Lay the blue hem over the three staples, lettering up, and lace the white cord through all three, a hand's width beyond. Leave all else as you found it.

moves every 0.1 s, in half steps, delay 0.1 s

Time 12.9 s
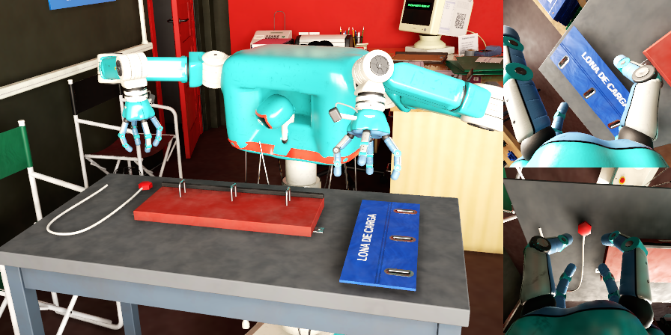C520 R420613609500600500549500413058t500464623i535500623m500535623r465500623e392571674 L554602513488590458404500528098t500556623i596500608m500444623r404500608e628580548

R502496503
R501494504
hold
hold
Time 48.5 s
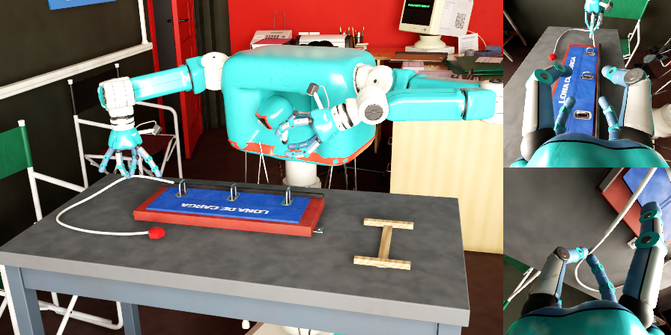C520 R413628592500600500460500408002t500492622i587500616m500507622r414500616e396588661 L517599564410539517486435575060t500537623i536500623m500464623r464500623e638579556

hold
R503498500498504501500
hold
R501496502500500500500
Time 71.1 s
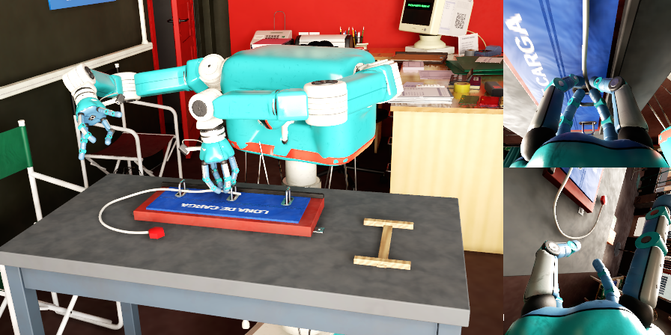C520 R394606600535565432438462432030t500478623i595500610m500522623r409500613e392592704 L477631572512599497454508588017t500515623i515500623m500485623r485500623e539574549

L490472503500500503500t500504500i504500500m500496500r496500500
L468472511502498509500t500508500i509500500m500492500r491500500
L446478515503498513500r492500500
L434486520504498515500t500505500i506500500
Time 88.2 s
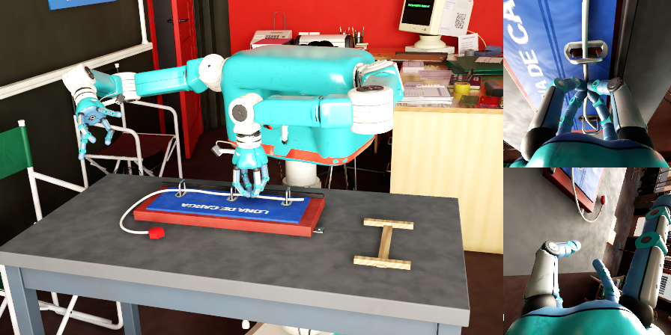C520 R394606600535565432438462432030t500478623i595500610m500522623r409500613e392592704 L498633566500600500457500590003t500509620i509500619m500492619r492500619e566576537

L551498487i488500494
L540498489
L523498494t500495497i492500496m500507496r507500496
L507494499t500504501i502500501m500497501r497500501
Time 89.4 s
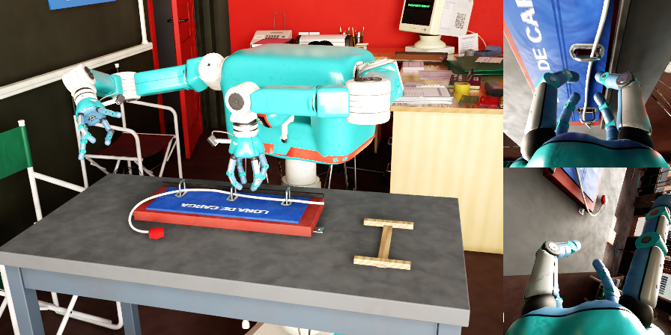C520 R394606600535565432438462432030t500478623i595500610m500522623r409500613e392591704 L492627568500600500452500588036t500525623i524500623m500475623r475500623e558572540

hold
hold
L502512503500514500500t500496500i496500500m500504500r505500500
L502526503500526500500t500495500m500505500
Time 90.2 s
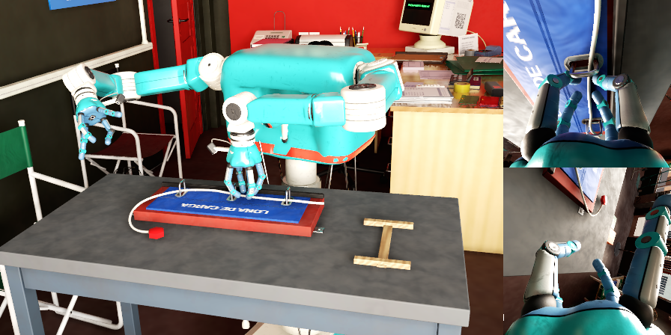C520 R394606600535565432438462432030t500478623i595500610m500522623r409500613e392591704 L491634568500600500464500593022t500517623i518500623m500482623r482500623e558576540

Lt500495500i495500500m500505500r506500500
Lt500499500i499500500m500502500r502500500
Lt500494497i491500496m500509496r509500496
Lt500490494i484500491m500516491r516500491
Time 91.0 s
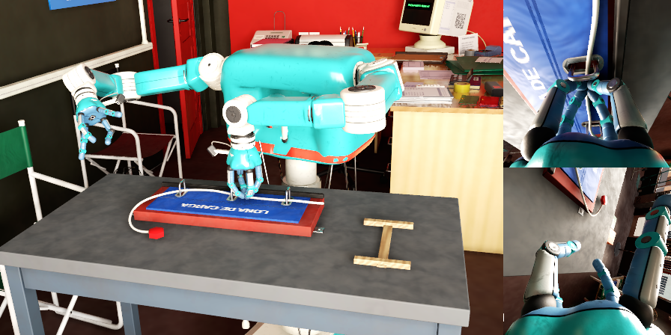C520 R394606600535565432438462432030t500478623i595500610m500522623r409500613e392591704 L492634568500600500464500593005t500509621i508500621m500491621r491500621e558576539

L529490492
L544492488
L548496487
L542498489i485500491
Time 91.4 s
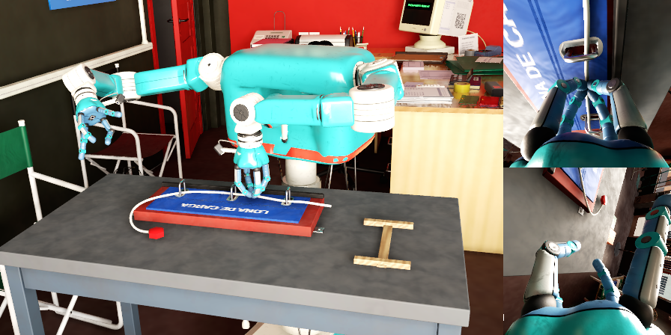C520 R394606600535565432438462432030t500478623i595500610m500522623r409500613e392591704 L499633566500600500464500593005t500509621i508500621m500491621r491500621e566575537

L526498494t500494497i490500494m500510495r511500494
L509494498t500502500i501500499m500500499r500500499
L501478502t500515502i516500502m500486502r486500502
L503460500500500503500t500508502i509500502m500492502r492500502
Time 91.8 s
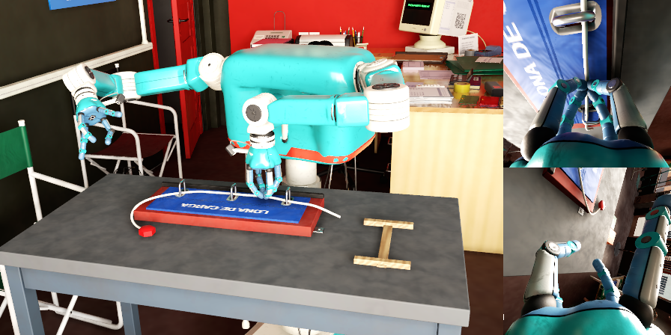C520 R394606600535565432438462432030t500478623i595500610m500522623r409500613e392591704 L503633565500600500464500593007t500510621i508500621m500490621r490500622e570574536

L517442496502496512500t500514501i516500502m500484502r485500501
L536432494506490523500t500515500i518500501m500483501r483500501
L561432490510484541500t500522500i524500500m500477500r477500500
L580440488514480553500
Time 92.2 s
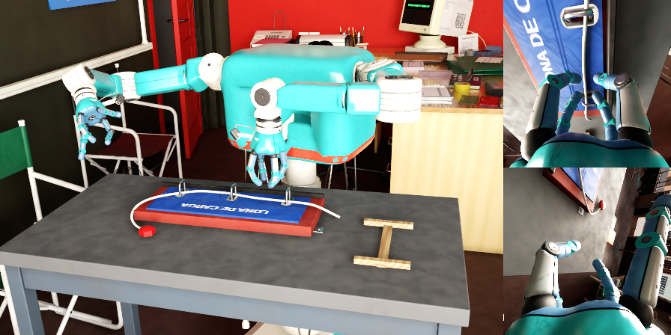C520 R394606600535565432438462432030t500478623i595500610m500522623r409500613e392591704 L508620564487599503460493592042t500528623i526500623m500473623r473500623e587569536

L588446486518480557500
L582450488521480555500i505500500
L564460490517484543500
L544472491511490530500
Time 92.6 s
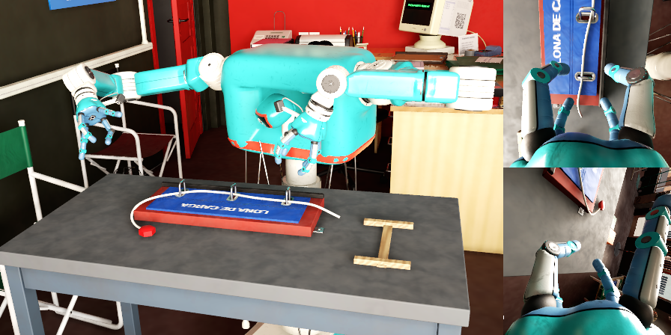C520 R394606600535565432438462431030t500478623i595500610m500522623r409500613e392591704 L524609561448585510456464582069t500541623i541500623m500459623r459500623e627565549

L522484495507496515500
hold
hold
hold
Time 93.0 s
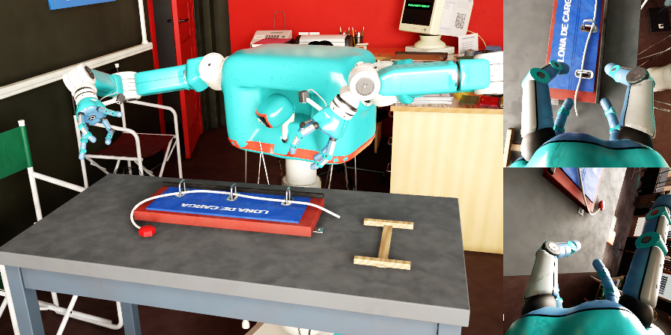C520 R394606600535565432438462432030t500478623i595500610m500522623r409500613e392591704 L528607560440579511458456580070t500542623i542500623m500458623r459500623e633563554

hold
hold
hold
hold
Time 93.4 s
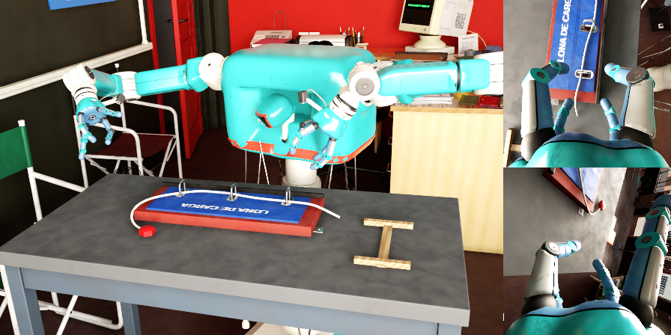C520 R394606600535565432438462432030t500478623i595500610m500522623r409500613e392591704 L528607560440579511458456580070t500542623i542500623m500458623r459500623e633563554

hold
hold
hold
hold
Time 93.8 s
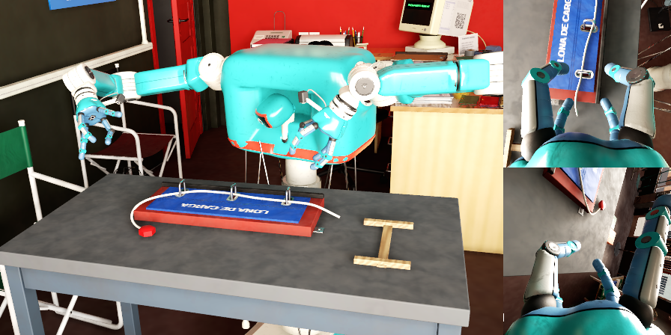C520 R394606600535565432438462432030t500478623i595500610m500522623r409500613e392591704 L528607560440579511458456580070t500542623i542500623m500458623r459500623e633563554

done
